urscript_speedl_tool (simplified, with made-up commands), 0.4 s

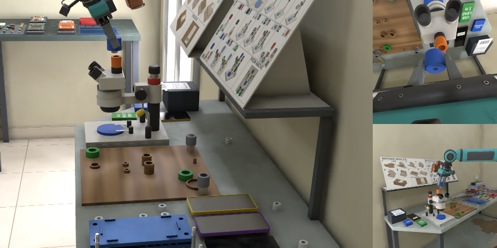R -190 341 1540, 40 91 11, -27 0 96, 41. Camera 637, 1 35 94, 100 -4 0

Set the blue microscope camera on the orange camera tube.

speedl(in_tool([0.000, 0.025, 0.017, 0.05, 0.00, 0.09]), a=5)
rq_move(183)
